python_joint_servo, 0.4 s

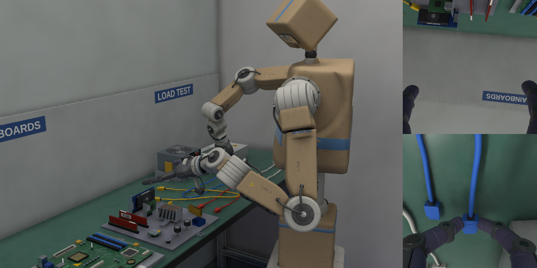R joints 88 20 -130 71 -74 4 165, 388 -377 38, -15 -38 -91, 93 -38 0, 13, tips 0 -14 145, 0 16 146. L joints -13 20 17 136 -45 -35 -36, 429 268 232, 90 -31 -30, 27 95 -14, 126, tips 0 75 146, 0 -74 147. Torso joints 577. Base. Camera -122 1465 689, 32 -91 -25, -95 -33 -2
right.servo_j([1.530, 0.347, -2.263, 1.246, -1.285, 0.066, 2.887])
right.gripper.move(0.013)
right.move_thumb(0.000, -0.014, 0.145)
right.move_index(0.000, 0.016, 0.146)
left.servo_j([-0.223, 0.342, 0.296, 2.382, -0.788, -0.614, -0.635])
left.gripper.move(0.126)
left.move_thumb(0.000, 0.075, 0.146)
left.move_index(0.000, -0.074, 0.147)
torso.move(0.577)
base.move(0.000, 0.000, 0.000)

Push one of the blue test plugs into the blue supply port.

right.servo_j([1.707, 0.467, -2.206, 1.652, -1.284, -0.053, 2.684])
right.gripper.move(0.000)
right.move_thumb(0.000, 0.013, 0.128)
right.move_index(0.000, -0.026, 0.119)
